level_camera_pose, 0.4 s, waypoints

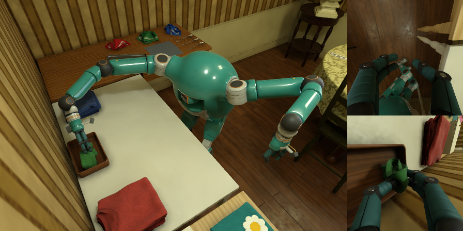R -409 857 637, 38 68 -62, 35 -73 -58, 5, tips 0 -17 146, 12 5 147, -12 6 147. L 434 856 585, -1 100 1, -91 -1 -42, 30, tips 0 24 146, 12 -23 146, -12 -23 147. Base. Camera 958, 0 71 71, 100 1 0
R398714409538568438535427442005t500500500i500500500m500500500 L609714396499600501409499458030t500500500i500500500m500500500 B500500500

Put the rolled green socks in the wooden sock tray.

R399719407538568438535427442000t500518492i500487494m500485493 Lt500499499
